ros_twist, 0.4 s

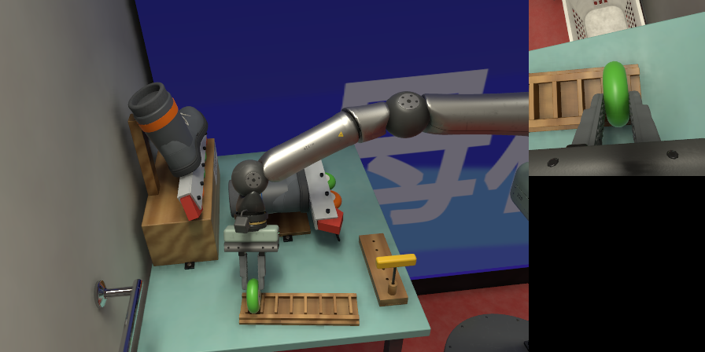R 776 111 68, 8 49 -87, 99 -15 0, 24. Base. Camera 750 792 833, -2 -81 -58, -99 8 -7

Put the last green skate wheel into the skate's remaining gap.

twist: {linear: {x: -0.004, y: -0.006, z: 0.087}, angular: {x: 0.01, y: -0.02, z: 0.00}}
gripper: {position: 0.000}
cmd_vel: {linear: {x: 0.000, y: 0.000}, angular: {z: 0.000}}
